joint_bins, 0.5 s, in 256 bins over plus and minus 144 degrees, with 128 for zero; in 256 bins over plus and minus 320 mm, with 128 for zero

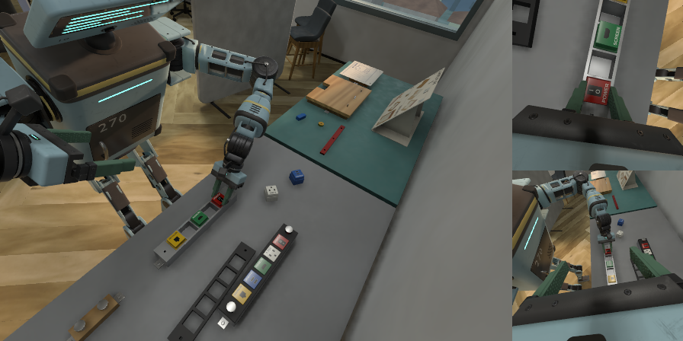R joints 96 50 -26 102 -54 95 -29, 424 -211 465, -4 83 -55, 100 7 3, 110. L joints 107 37 -108 108 -90 44 -23, 448 64 57, 1 -48 -88, -100 -1 0, 39. Torso joints 442. Base. Camera 811 -338 805, -34 58 -74, 80 59 10

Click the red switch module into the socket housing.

128 128 128 128 128 128 128 255 128 128 128 129 128 128 128 138 128 128 128 128
